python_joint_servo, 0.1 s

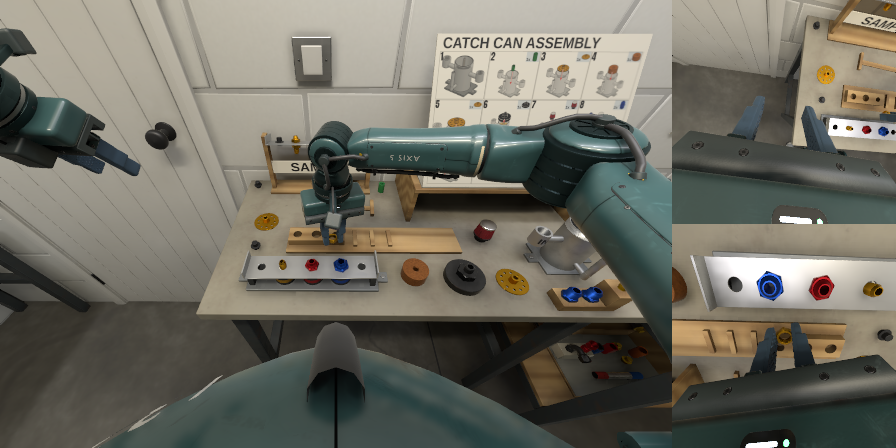R joints 91 12 -97 87 -89 83 -121, 458 7 77, 0 0 -100, -25 97 0, 20. L joints 77 78 -50 120 -96 91 34, 442 347 263, 49 -4 -87, -10 -100 -1, 50. Torso joints 404. Base. Head 0 46. Camera 110 0 474, 70 0 -72, 0 -100 0
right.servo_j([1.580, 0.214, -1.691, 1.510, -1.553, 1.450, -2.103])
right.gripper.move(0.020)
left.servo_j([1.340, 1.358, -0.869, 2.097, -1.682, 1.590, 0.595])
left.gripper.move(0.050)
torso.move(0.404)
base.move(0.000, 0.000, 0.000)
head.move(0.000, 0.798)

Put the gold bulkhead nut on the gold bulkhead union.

right.servo_j([1.594, 0.102, -1.666, 1.473, -1.531, 1.479, -2.276])
right.gripper.move(0.000)
head.move(-0.002, 0.797)
